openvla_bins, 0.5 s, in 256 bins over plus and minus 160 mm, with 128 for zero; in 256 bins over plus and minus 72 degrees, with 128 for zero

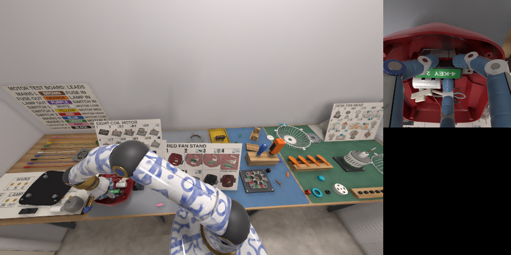R -429 344 669, 2 66 75, -89 -33 31, 29, tips 0 -22 145, 17 8 143, -22 14 146. Base. Head -15 45. Camera 1612, 0 -71 -71

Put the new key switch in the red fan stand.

128 135 135 128 128 128 23 128 127 128 129 129 128 126 129 129 128 128 128 128 128
